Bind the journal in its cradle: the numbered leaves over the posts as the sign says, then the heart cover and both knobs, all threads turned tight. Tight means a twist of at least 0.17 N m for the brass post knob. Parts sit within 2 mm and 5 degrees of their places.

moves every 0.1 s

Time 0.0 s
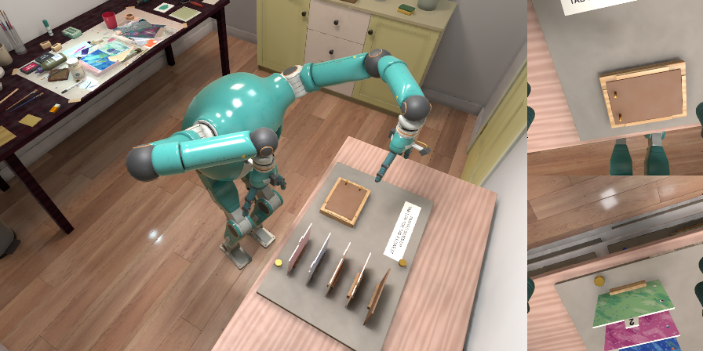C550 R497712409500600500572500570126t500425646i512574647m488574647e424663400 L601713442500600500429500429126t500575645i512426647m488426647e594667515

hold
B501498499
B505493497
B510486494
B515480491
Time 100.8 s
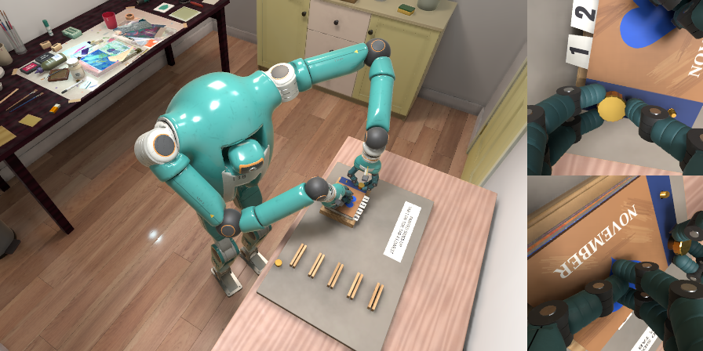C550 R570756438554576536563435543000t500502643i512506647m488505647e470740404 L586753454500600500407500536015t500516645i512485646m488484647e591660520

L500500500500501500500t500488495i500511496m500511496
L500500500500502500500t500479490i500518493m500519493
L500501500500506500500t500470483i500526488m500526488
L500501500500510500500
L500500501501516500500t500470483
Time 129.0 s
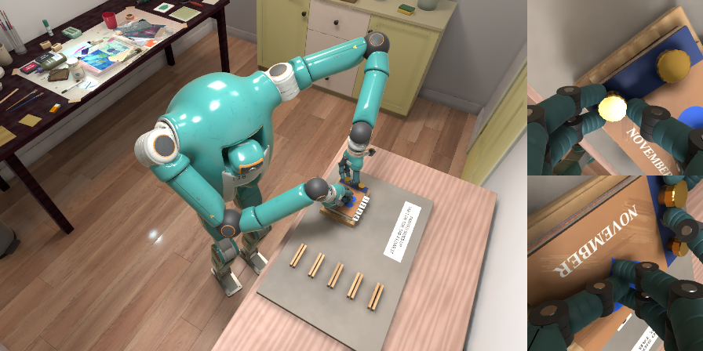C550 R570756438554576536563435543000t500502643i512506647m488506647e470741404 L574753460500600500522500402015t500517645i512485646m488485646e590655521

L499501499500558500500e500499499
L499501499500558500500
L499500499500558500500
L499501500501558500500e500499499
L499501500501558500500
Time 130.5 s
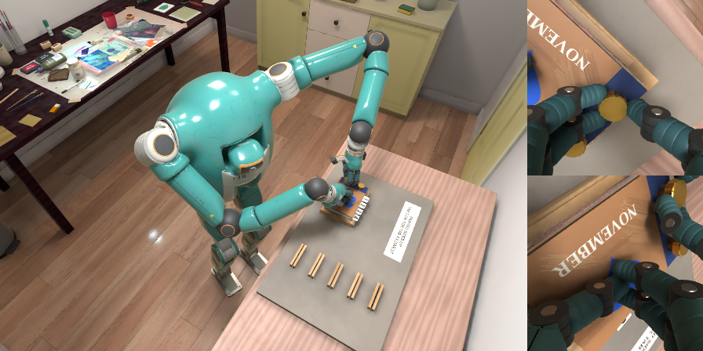C550 R570756438554576536563435543000t500502643i512506647m488505647e470740404 L574753461500600500495500600015t500517645i512485646m488486646e589655522

L501501500500533500500
L501500500500512500500
hold
hold
L500500500500498500500t500494498i500506498m500505498
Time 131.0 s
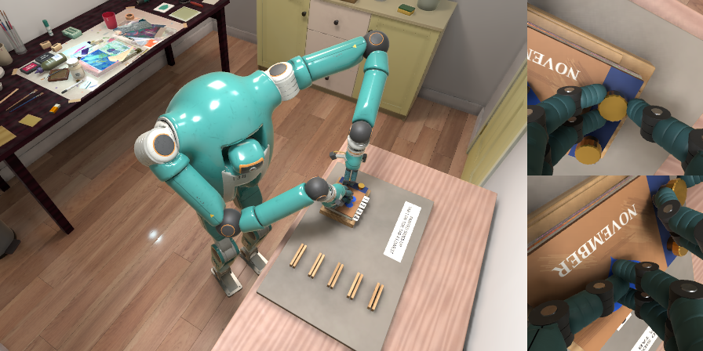C550 R570756438554576536563435543000t500502643i512506647m488505647e470740404 L574753461500600500515500599015t500517645i512485646m488486646e589655523

L500499500500497500500t500498499i500502499m500502499
L500499500500496500500t500501500i500499500m500499500
L500499500500491500500t500502500i500498500m500498500
L500500500500473500500t500503500i500497500m500497500e500497499
L500500500500455500500
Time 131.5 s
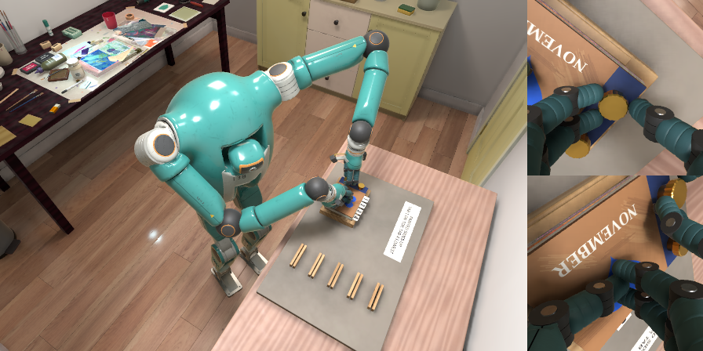C550 R570756438554576536563435543000t500502643i512506647m488506647e470740404 L574753461500600500484500599021t500520645i512482646m488482647e589654522

L499500500500447500500t500501500
L499500500499446500500i500498500m500498500e500500501
L499501500499445500500i500498500m500498500
L500500499499445500500m500498500
L500500499499445500500t500501500e499498497
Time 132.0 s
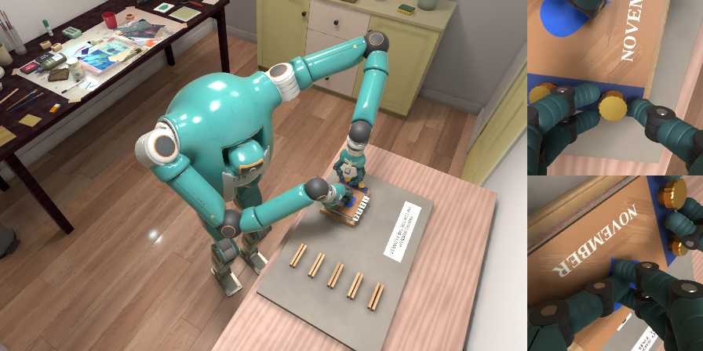C550 R570756438554576536563435543000t500503643i512506647m488506647e471741404 L574752461500600499407500537024t500521645i512480647m488480647e590655523

L500500499500446500500
L500500498500445500500
L500502499500446500500
L501500499499446500500e500500500
L501500499499446500500
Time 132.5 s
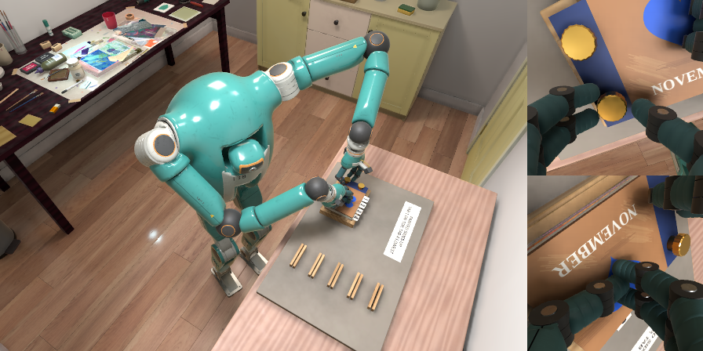C550 R570756438554576536563435543000t500503643i512506647m488506647e470740404 L574752460500600500421500438025t500522645i512480647m488480647e590655521

L501500499499445500500
L502500499500446500500e500499499
L501500500500446500500
L501500500500445499500
L501501500500445500500e500499498
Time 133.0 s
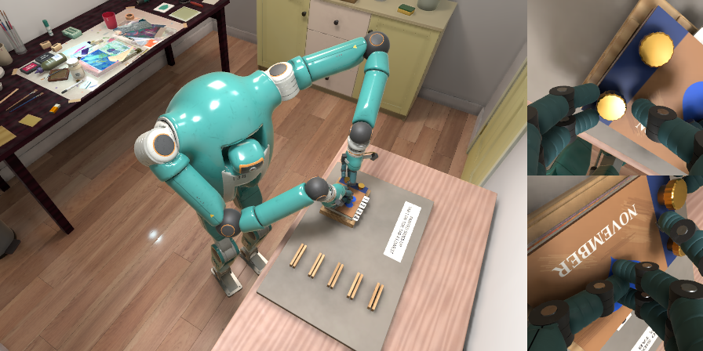C550 R570756438554576536563435543000t500503643i512506647m488506647e470740404 L574752460500600500514500401025t500522645i512480647m488480647e590655521

L501500500499445500500
L501500500499446499500
L501501501500445500500
L501500501500446500500e500499500
L501500501499446500500
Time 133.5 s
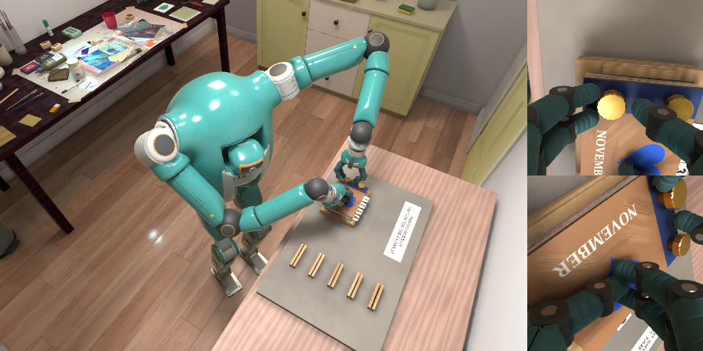C550 R570756438554576536563435543000t500503643i512506647m488506647e470740404 L575752460500600500592500461025t500522645i512480647m488480647e590655522

L500500501499445500500
L500500502500445500500e500500501
L500500501500445500500
L500500500500446500500
L501500501499446500500e499498501
